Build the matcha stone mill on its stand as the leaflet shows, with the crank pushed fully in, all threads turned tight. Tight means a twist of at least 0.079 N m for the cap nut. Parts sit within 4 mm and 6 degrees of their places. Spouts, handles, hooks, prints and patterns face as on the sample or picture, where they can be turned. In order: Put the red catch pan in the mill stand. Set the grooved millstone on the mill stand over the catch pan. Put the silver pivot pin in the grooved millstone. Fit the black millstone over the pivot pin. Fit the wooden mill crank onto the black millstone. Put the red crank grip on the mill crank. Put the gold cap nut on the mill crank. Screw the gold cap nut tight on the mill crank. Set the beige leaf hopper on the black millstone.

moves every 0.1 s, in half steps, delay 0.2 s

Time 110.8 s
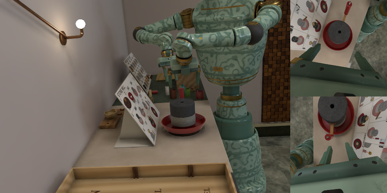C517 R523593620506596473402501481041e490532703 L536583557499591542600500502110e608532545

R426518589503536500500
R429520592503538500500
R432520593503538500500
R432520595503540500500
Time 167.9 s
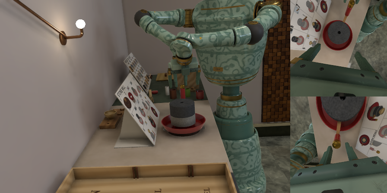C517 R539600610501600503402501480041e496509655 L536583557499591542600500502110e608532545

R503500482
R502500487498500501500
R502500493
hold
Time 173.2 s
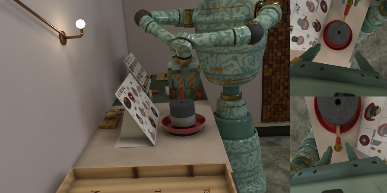C517 R538599608500600499401500489042e496509655 L536583557499591542600500502110e608532545

R501420502
R500434500
R501456502
hold
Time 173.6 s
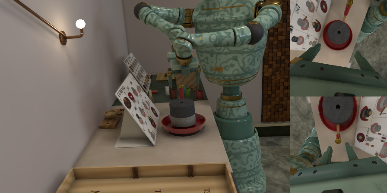C517 R538584608500600499401499489042e496499659 L536583557499591542600500502110e608532545

R500496500
hold
hold
R490504513500500500540
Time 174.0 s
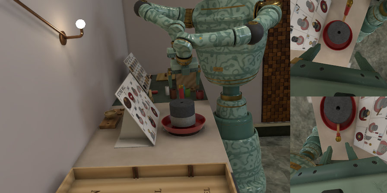C517 R538580608500600499401500489042e497495660 L536583557499591542600500502110e608532545

R477510528498502501540
R458516549497502500527
R445522565497502500500
R434528577497504500500
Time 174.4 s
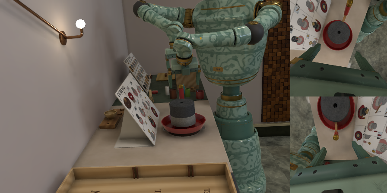C517 R535582612499600499401499489082e495496663 L536583557499591542600500502110e608532545

R430530584498504501500
R428530585498504501500e486546628
R427530584497504503500e497554634
R427530584497504503500e511558633
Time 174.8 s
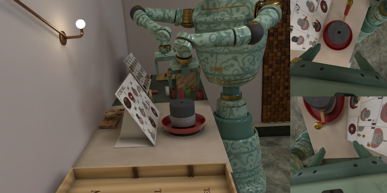C517 R521588628500600496400499492090e489502685 L536583557499591542600500502110e608532545

R425530585497504503500e524550630
R426530579496506501500
R422534572496508501500
R416538559491512502500
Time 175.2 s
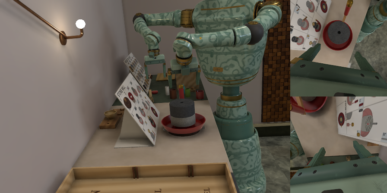C517 R505594645499600493400499495090e491513712 L536583557499591542600500502110e608532545

R410544546487516503500
R404548529483522504500
R399552518481526506500
R398552511478526505500
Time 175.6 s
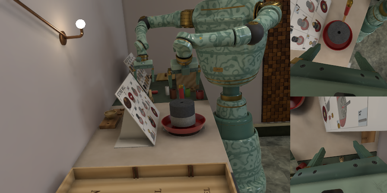C517 R487603657497599486400498504090e498519729 L536583557499591542600500502110e608532544

R399550508477526507500
R401548501478526505500
R403544488480524504500
R415534462483520504500
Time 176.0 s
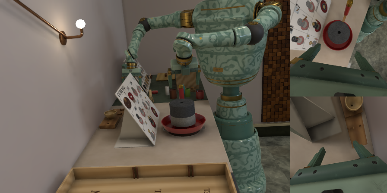C517 R466614659490596473403497523090e499521730 L536583557499591542600500502110e608532544

R425526437485518505500
R437516411489514502500
R446510397491510502500
R453506396491508502500
